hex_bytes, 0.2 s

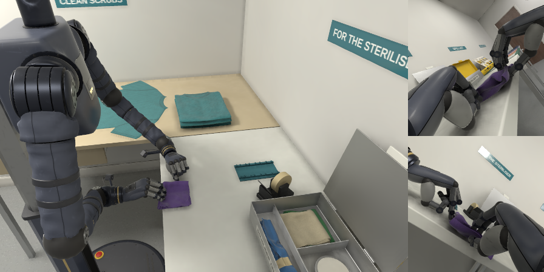R -169 740 716, 75 65 15, 63 -76 13, 4, tips 15 39 123, 21 58 125, 4 59 125, -13 54 122, -28 56 109. L -110 749 786, 32 65 -69, -27 76 59, 0, tips 21 -44 80, 17 -47 124, 6 -44 74, -10 -40 66, -22 -39 60. Base. Camera 1611, -1 56 83, 100 1 0

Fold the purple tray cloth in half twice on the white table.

8057D47FC77F805804FFF800800800800800800800800800800800800800800800800800800800800800FFF800800800800800800800800800800800800800800800800800800
